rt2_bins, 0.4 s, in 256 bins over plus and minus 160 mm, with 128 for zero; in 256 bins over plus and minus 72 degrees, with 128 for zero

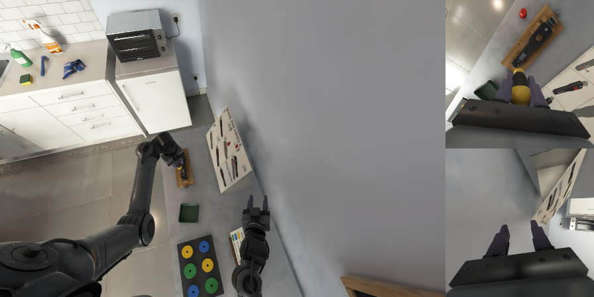R 437 -13 299, 87 19 -46, -35 89 -29, 46. L 443 419 191, 2 0 -100, 96 -28 2, 30. Base. Camera 219 32 1012, 44 24 -87, 48 -88 0

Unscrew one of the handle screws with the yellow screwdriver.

0 128 128 128 128 128 128 131 129 128 129 127 128 215 254 128 128 128
